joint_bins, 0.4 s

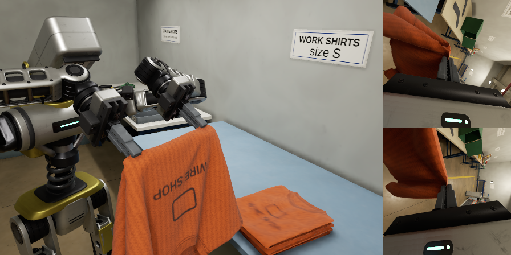R joints 131 35 -102 112 -112 76 -9, 519 -107 497, 85 0 -53, 53 0 85, 2. L joints 104 34 -71 112 55 -95 -20, 520 107 496, 85 -1 -53, 53 0 85, 3. Torso joints 481. Base. Camera 895 -420 724, -57 75 -34, 79 61 2

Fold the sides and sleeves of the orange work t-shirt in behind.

128 127 128 128 128 128 128 0 128 127 128 128 128 126 129 0 128 128 128 159
